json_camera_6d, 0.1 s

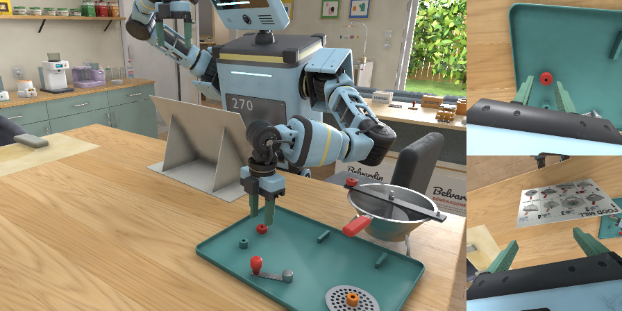R -189 -358 1132, 0 94 35, 80 21 -57, 110. L 70 153 889, 1 94 35, 62 27 -74, 42. Base. Camera 498, 0 -94 -35
{"right": {"position": [-0.189, -0.358, 1.132], "rotation": [0.604, -0.273, 0.749, 0.797, 0.212, -0.565], "gripper": 0.110}, "left": {"position": [0.070, 0.153, 0.889], "rotation": [0.788, -0.222, 0.574, 0.616, 0.274, -0.739], "gripper": 0.042}, "base": [0.000, 0.000, 0.000]}

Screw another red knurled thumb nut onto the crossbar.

{"right": {"position": [-0.189, -0.358, 1.132], "rotation": [0.604, -0.273, 0.749, 0.797, 0.212, -0.565], "gripper": 0.110}, "left": {"position": [0.071, 0.156, 0.889], "rotation": [0.788, -0.222, 0.574, 0.615, 0.274, -0.739], "gripper": 0.042}, "base": [0.000, 0.000, 0.000]}
